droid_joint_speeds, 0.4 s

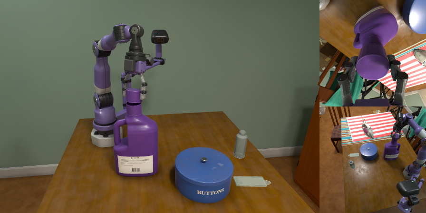R joints 17 4 73 -45 102 -74, 270 -76 310, 4 -17 -98, 98 20 0, 56. Camera 793 -596 579, -57 72 -39, 79 62 0

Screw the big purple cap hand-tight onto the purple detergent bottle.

[0.05, 0.00, 0.05, 0.33, -0.06, -0.34, 0.44]
